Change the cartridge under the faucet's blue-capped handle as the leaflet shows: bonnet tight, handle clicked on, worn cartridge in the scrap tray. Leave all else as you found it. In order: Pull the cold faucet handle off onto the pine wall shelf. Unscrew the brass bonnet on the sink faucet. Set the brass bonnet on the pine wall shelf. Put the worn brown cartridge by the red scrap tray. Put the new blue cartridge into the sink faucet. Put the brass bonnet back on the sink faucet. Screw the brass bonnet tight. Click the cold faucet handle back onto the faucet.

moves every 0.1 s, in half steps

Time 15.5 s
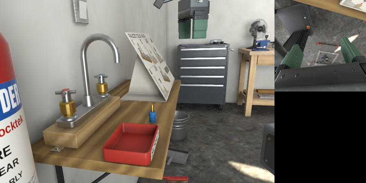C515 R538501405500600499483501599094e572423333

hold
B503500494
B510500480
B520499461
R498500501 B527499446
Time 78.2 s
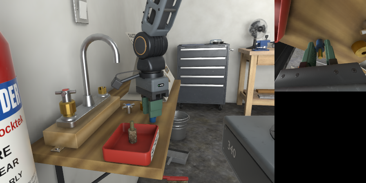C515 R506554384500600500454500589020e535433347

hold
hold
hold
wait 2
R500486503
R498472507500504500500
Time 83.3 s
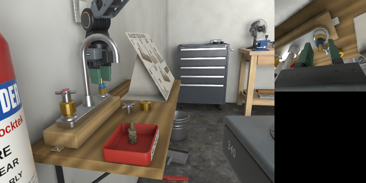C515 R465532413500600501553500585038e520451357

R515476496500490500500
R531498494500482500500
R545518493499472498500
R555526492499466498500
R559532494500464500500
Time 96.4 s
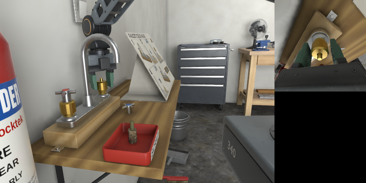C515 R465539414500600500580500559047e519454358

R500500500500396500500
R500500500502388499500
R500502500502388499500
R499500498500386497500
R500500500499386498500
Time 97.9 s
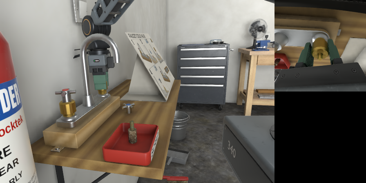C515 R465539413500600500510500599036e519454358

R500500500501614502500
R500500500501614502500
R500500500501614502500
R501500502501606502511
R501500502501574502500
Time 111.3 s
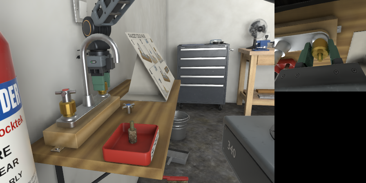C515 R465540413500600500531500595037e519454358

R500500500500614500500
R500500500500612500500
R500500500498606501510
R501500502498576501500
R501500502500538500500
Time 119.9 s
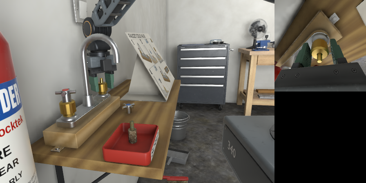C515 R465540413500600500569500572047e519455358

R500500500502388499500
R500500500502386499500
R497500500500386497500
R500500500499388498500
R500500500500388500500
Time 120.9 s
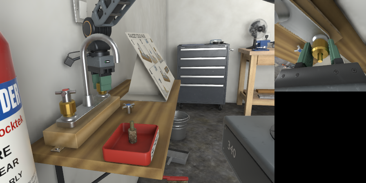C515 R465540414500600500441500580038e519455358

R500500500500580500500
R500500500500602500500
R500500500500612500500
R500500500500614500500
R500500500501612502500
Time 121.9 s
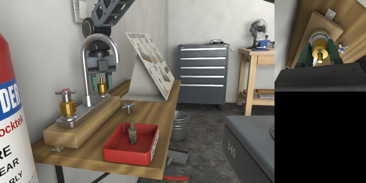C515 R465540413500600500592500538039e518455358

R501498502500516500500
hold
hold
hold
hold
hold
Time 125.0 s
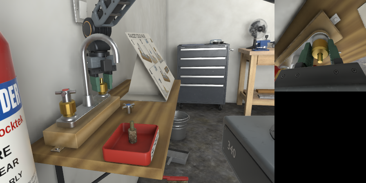C515 R465540413500600500574500567037e519455358

hold
hold
R501498502500530500500
R501498502500556500510
R501500502500552500500
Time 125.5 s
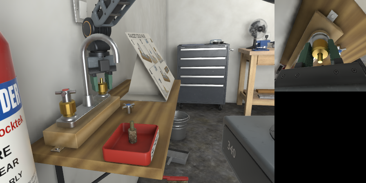C515 R465540413500600500588500547038e518455358

R500500500500534500500
R500500500500516500500
hold
hold
R502500499
hold
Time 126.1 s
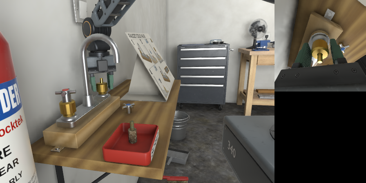C515 R465540414500600500593500537047e518455358

R500500500
hold
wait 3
R500500500500476500500
R500500500500450500500
R500500500500440500500
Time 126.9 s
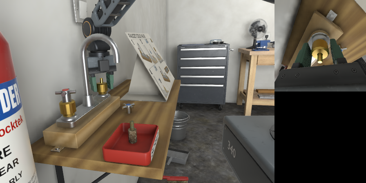C515 R465540413500600500585500553047e518455358

R500500500500442500500
R500500500500454500500
R500496500500470500500
R500484500500486500500
R500470500
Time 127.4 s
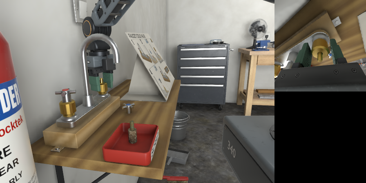C515 R465539413500600500561500579047e519454358

R500458500
R502454499500500500507
R506460495502496499500
R514472492502490499500
R526494485500480500500
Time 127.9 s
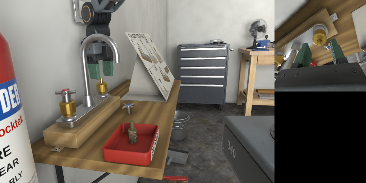C515 R466529412500600501558499581053e521449355

R542516479500472500500
R553534476499468498500
R554542478499466498500
R552548482500464500500
R549550484500464500500
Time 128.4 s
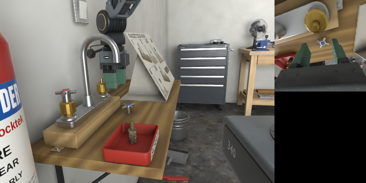C515 R479538407500600500532500595054e527443353

R541546488500466500500
R534542491500468500500
R523534494500476500500
R515524496499484498500
R506512498
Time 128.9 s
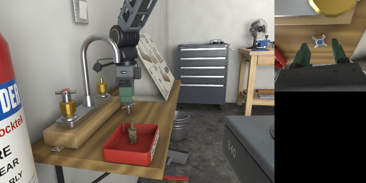C515 R487548405500600500507500600054e528443355

hold
hold
R500516500
R500532500
R500538500
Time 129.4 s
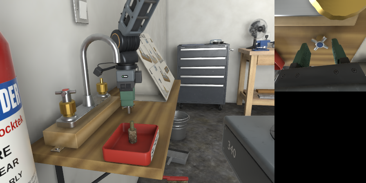C515 R487552405500600499506500600054e527445356

R499534498
R499528498
R500518500
R500508500
hold
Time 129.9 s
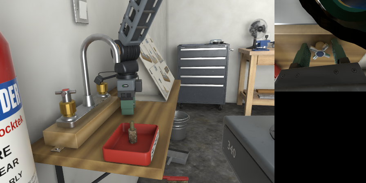C515 R487558405500600500506500600054e525448358

hold
R500500500501500502460
R500500500501500502460
R500500500500500500460
hold
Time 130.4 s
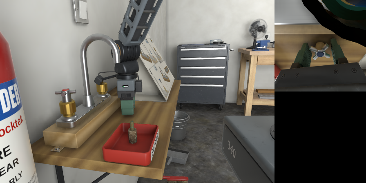C515 R487558405500600500506500600045e526448358

R500500500500500500460
R500498500500500500460
hold
hold
R500500500
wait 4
R500484500500498500500
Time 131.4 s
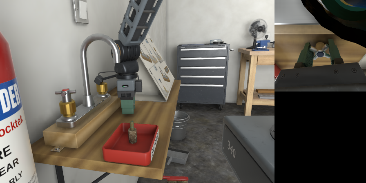C515 R487558405500600500506500600039e525448358

R498464501500494500500
R492444506500484500500
R485430510502472499500
R476418514502464499500
R468412515500462500500
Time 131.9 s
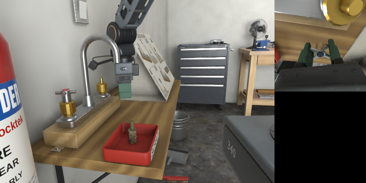C515 R484542407500600501488499599039e528442354

R459414519499462498500
R448424521499462498500
R438448521500464500500
R434472519500468500500
R444494516500476500500
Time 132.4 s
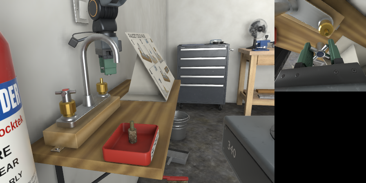C515 R470525412501600500455500589039e524445354

R463508511501484502500
R482508506501492502500
hold
R500500500
hold
hold
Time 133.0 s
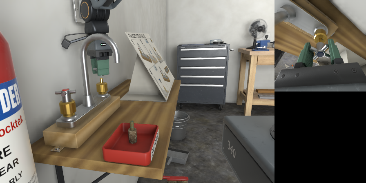C515 R465527413500600500449500586039e521449356

hold
R500510500
R500522500
R500528500
R500528500
R500524500
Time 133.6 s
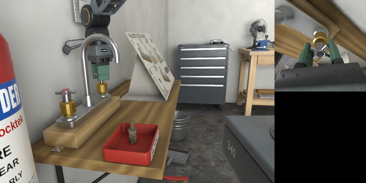C515 R465532413500600500449500586039e520451356

R500522500
R502524499
R502532499
R502532499
R502528499
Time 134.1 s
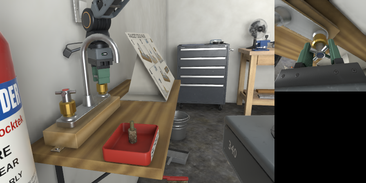C515 R465534414499600501449498586039e520452357

R502514499
R502504499
R502494499
R502486499
R502484499
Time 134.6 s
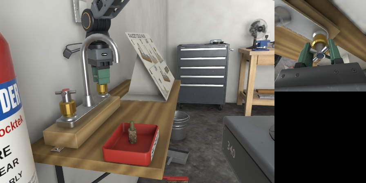C515 R465534414500600501449499586039e520452357

hold
hold
R502492499
R502498499500500500515
hold
hold
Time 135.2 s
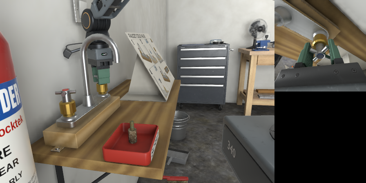C515 R465534413500600500449500586039e520452357

hold
hold
hold
R500502500
R500490500
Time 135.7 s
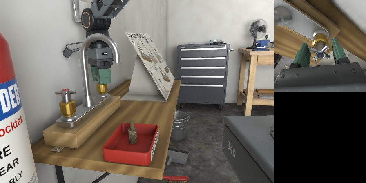C515 R465534413500600500449500586054e520452357

R500474500
R500462500
R504458499
R523464497500506500500
R548474493500514500500
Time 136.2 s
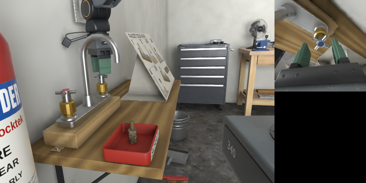C515 R467525413500600500450500587054e522448355

R571478490500522500500
R585478489500526500500
R593474488500528500500
R591472487499528498500
R587474488499526498500
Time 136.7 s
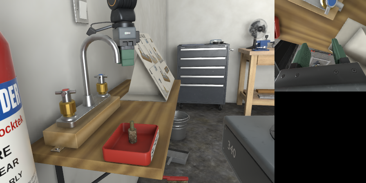C515 R489519410500600501472499596054e536434349

R578478489500524500500
R558484493500518500500
R539490495499512498500
R519496498499506498500
hold
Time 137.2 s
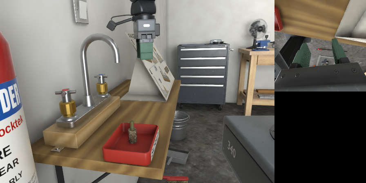C515 R502515409500600500486500599054e543428344

hold
hold
hold
hold
hold
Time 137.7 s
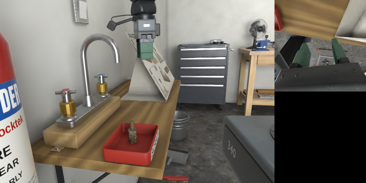C515 R502515409500600500486500599054e543428344

hold
hold
hold
hold
hold
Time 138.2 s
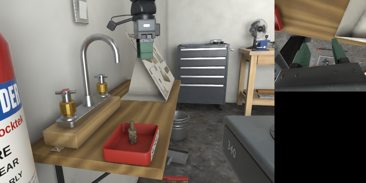C515 R502515409500600500486500599054e543428344

done
